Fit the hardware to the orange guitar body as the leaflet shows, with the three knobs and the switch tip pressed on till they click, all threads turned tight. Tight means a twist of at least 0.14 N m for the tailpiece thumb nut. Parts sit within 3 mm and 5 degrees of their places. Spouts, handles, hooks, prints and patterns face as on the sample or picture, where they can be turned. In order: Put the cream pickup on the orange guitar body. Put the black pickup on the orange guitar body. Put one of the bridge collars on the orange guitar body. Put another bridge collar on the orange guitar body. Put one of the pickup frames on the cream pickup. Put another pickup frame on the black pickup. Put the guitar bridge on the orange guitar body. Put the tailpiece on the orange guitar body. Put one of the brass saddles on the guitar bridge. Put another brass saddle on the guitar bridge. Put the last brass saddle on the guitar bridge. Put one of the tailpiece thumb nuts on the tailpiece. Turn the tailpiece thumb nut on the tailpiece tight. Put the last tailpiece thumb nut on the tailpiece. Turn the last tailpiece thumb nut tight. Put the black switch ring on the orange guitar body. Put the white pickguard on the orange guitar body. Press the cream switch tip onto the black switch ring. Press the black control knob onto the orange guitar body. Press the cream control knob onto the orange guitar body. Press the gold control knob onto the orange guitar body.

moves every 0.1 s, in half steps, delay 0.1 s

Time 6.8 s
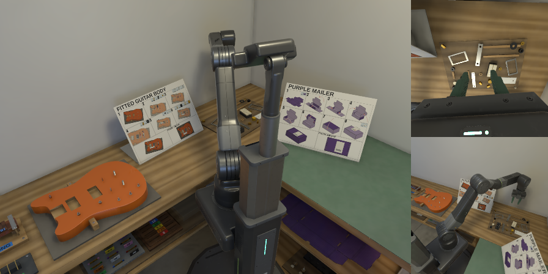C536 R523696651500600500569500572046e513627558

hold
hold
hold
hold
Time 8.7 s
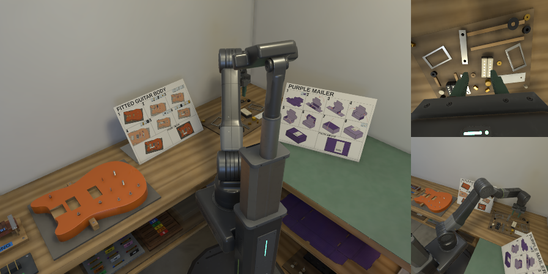C536 R541724647500600500581500559046e521631562

R536558491501512499500
R524540493501508499500
R513520496500504500500
R504508496500502500500
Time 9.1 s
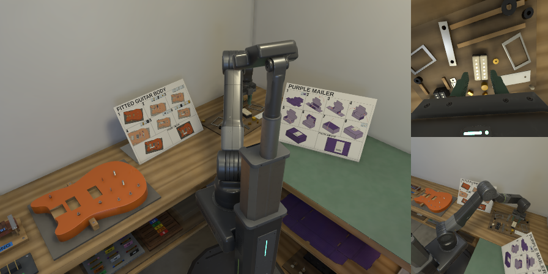C536 R548735646500600500585500553046e524635566

hold
hold
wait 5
R500502497
R500508497
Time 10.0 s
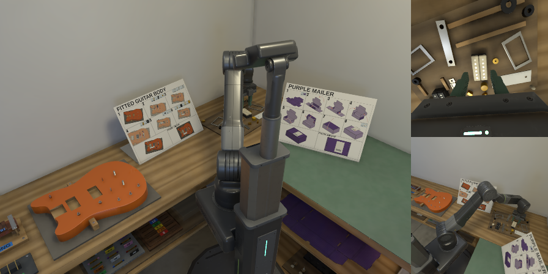C536 R548736646500600500585500552046e525635566

R500520497
R499530499
R499536499
R500534497
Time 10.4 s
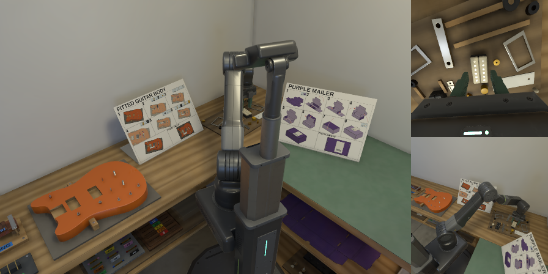C536 R548741646500600500585500552046e525637568

R500524497
R500512497
hold
hold
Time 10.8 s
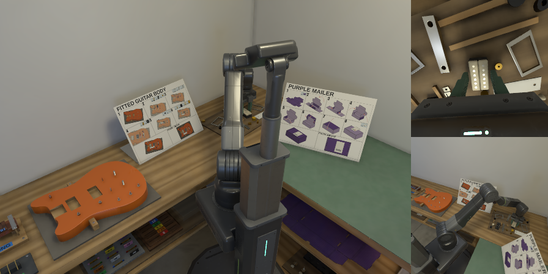C536 R548747646500600500585500552046e525640570

R499498499
hold
R499498499500500500460
R499498499501500501460
R500498497501500501460
hold
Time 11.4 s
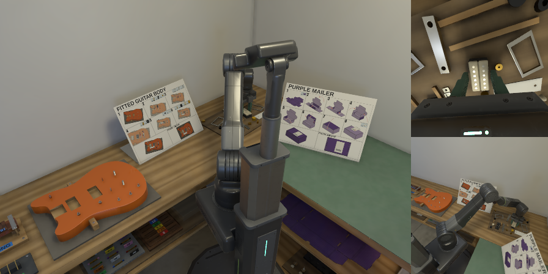C536 R548747646500600500585500552046e525640570

R499498499500500500460
R499498499
R497496497
R499488496
R500472497
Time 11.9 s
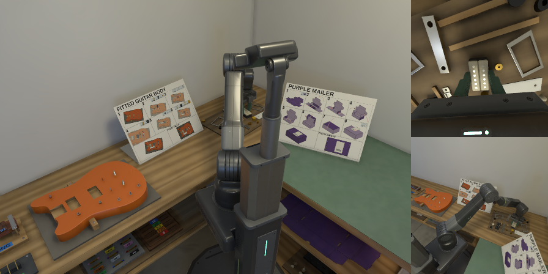C536 R548747646500600500585500552037e525640570

R500448497
R497426497
R492414491
R482412481
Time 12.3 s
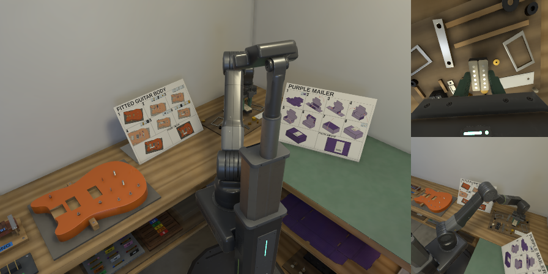C536 R548737646500600500585500552037e525636566

R461418462
R443426447
R435450438500498500500
R432476432
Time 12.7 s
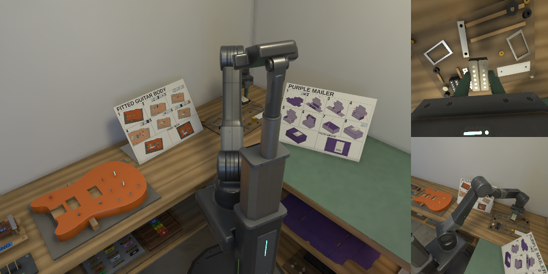C536 R541719639500600500585500552037e521625555

R431492434499498499500
R431496434
R431498434500498500500
R431498434
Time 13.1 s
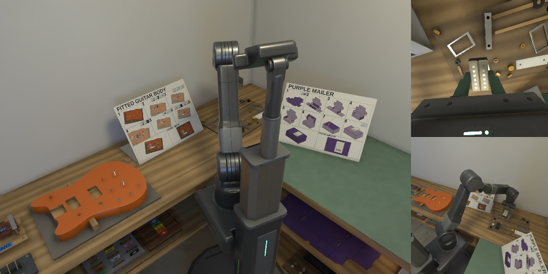C536 R525717625501600500584499553037e514616542

R432498432499498501500
R432498432499498501500
R431498434500498500500
R431498434500498500500
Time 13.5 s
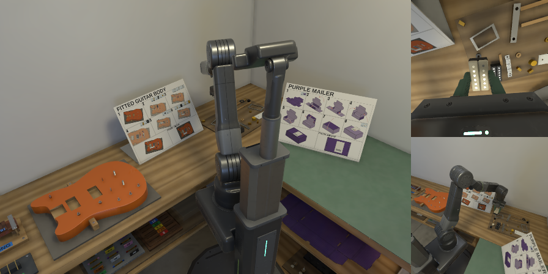C536 R510717610500600500584500555037e510611531

R431498434
R433498434499498501500
R433498434
R431498434501498501500
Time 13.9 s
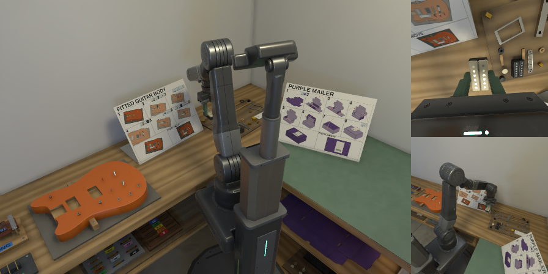C536 R495717596501600500583499556037e506607520

R431498434
R433498434499498501500
R433498434499498501500
R432498435
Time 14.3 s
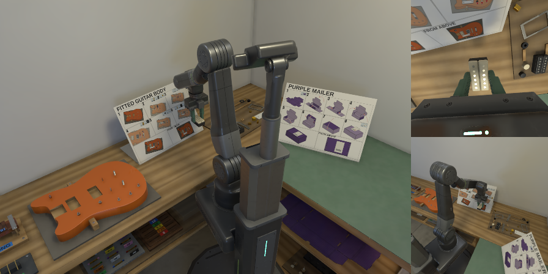C536 R480717582500600501582499557037e505605510

R432498435500498500500
R432500435499496501500
R432500435
R432498435
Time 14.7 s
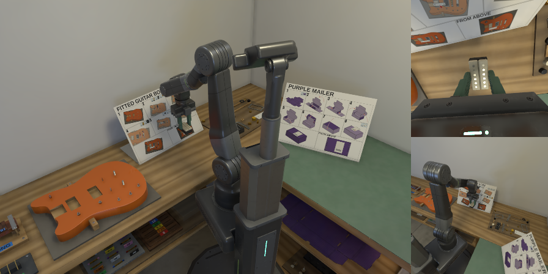C536 R465717568500600501581499558037e503604503

R432498435500498500500
R432498435
R432498435499498501500
R432498435499498501500
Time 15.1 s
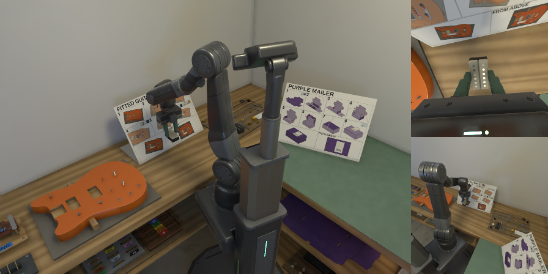C536 R450717553501600501580499559037e501603499

R432498435
R431498436499498501500
R431500436
R431500436500498500500
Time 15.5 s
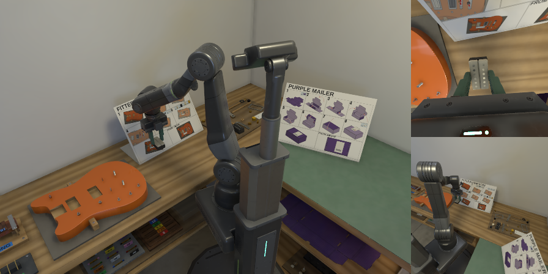C536 R435717539500600501580499560037e497604497

R431498436500498500500
R432498435499498501500
R432498435499498501500
R433498436499498501500
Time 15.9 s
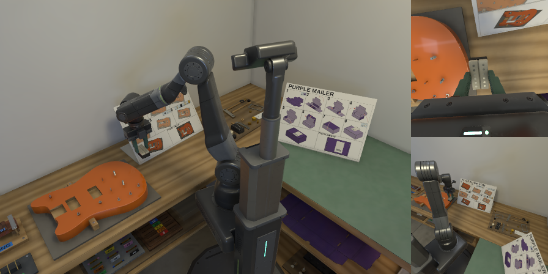C536 R419717525501600501579499561037e489606494

R433500436499498501500
R433500436
R436498439500498500500
R443498447
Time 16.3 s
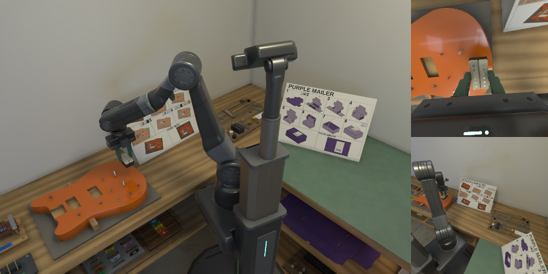C536 R404717510500600500578499563037e479609490

R461498462499498501500
R481498480
R493498493
hold
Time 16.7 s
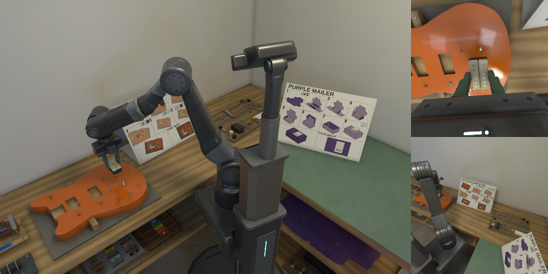C536 R395717502500600500577500564037e473611487

hold
R503498500
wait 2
R503498503
R504498504
hold
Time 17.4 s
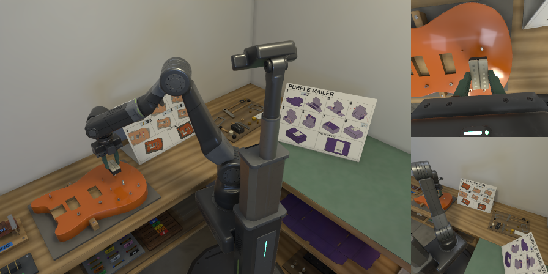C536 R394717502500600500577500564037e473612487

hold
hold
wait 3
R494500494
R483502483
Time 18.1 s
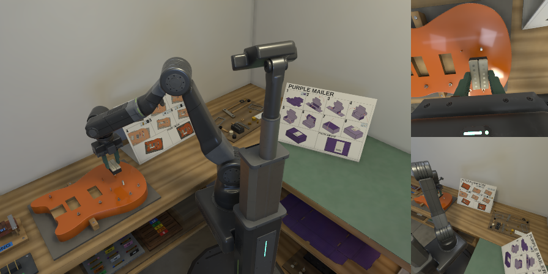C536 R394717502500600500577500564037e473611487

R461508465
R439512448
R425514436
R422514433
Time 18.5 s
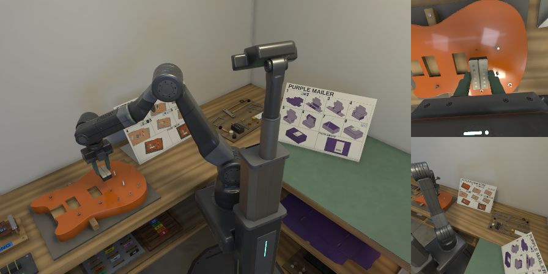C536 R384720493501600500577499564037e466615484

R419514433
R419518433
R423530435499498501500
R433542442
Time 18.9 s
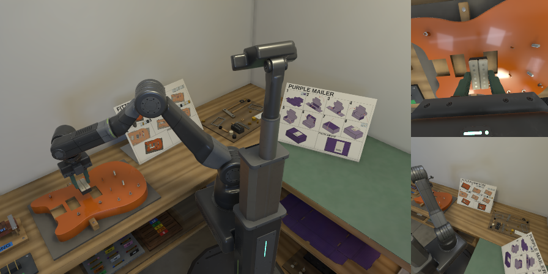C536 R366724478501600500577499564037e452625477

R454544461
R475536480
R492520491
hold
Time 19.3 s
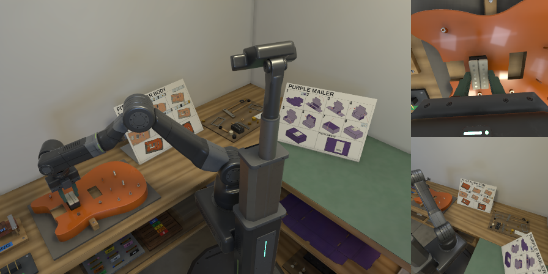C536 R356733470500600500577500564037e441635472

hold
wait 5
R501498501
R500502503
R500506503
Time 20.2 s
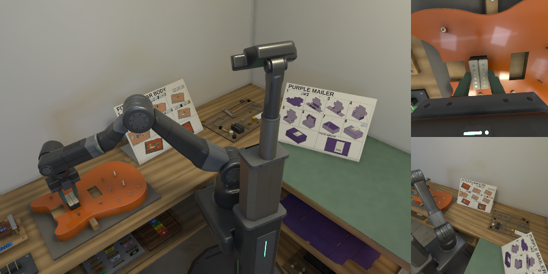C536 R356733470500600500577500564037e441636472

R500506503
R500504503
R500508503
R500512503
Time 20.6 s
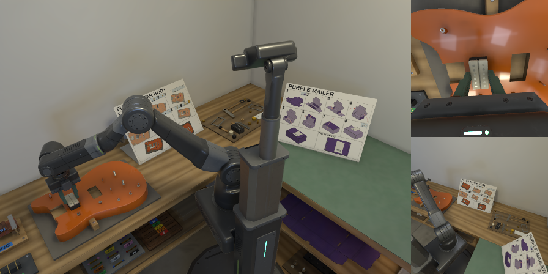C536 R356734470500600500577500564037e440637472

R500516503
R500510503
R501506504501500501500
R501508504
